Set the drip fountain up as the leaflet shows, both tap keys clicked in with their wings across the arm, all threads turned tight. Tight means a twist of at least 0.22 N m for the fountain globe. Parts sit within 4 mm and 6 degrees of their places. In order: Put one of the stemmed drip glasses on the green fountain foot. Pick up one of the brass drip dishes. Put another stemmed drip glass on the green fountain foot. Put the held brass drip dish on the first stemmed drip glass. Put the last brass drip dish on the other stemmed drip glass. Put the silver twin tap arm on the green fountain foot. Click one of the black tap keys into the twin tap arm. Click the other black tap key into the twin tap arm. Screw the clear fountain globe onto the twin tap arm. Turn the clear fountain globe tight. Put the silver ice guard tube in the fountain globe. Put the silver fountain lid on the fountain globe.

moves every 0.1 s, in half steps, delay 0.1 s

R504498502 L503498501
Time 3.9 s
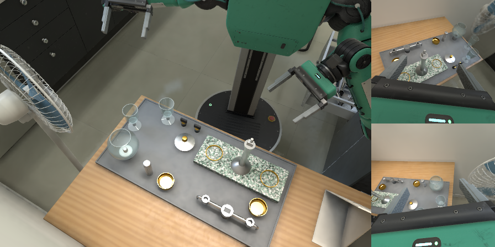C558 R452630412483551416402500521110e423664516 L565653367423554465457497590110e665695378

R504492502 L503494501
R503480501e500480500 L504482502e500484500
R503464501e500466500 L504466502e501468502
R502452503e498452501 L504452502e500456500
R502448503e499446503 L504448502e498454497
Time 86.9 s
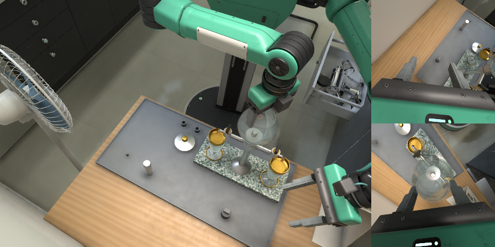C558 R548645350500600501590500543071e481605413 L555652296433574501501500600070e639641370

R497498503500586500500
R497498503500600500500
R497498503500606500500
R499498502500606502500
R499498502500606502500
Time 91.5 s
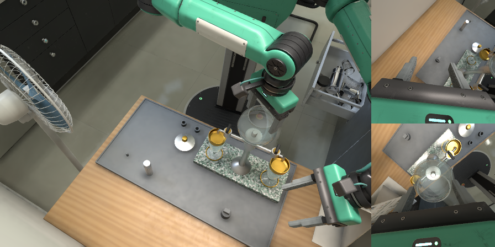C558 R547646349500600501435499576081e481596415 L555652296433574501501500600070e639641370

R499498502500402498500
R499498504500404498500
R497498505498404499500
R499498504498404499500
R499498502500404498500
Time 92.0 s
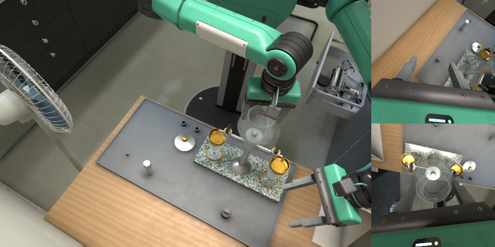C558 R547645349500600501400500493081e480599415 L555652296433574501501500600070e639641370

R499498502500404500500
R499498504500404498500
R499498504500404498500
R497498503500404498500
R499498504500412500500
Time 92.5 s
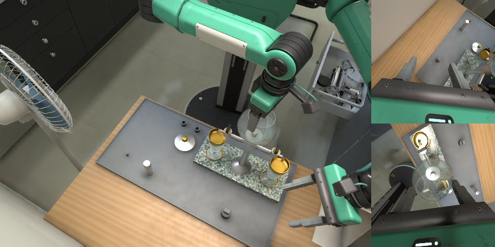C558 R547645349500600501446501416081e480601414 L555652296433574501501500600070e639641370

R499498504500430500500
R499498504500454498500
R499498502500478498500
hold
hold
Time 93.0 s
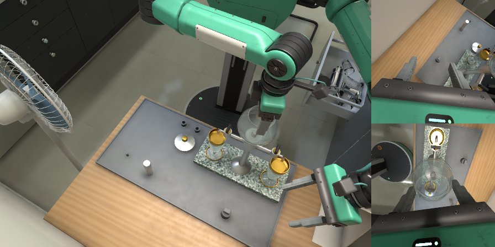C558 R547646349501600501481501402081e480602414 L555652296433574501501500600070e639641370

R499498504500502500481
hold
hold
R498498500500500500500
R498498500500502500500
R498498500500522500500
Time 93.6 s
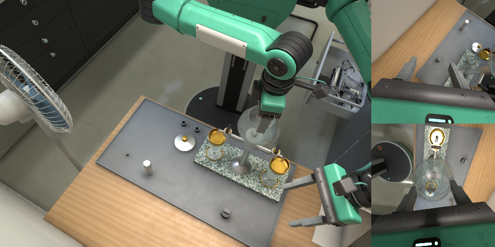C558 R548646350500600501481501402072e480602414 L555651296433574501501500600070e639641370

R498498500500548500500
R498498500500574500500
R498498500500594502500
R498498500500604502500
R498498500500606500500
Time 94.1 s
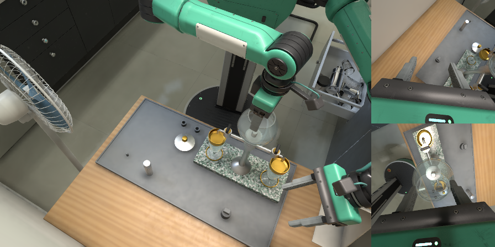C558 R548646350500600501426501432072e481600414 L555651296433574501501500600070e639641370

R498498500498606500500
R498498500499606502500
R498498500500606502500
R498498500501606504500
R498498500499606504500
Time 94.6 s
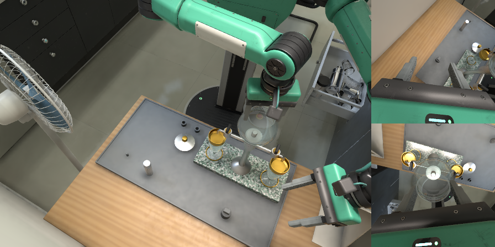C558 R547646350502600501404501527072e480598415 L555651296433574501501500600070e639641370

R498498500499606504500
R498498500501606504500
R498498500503606503500
R499498502503590503500
R499498502503572503500
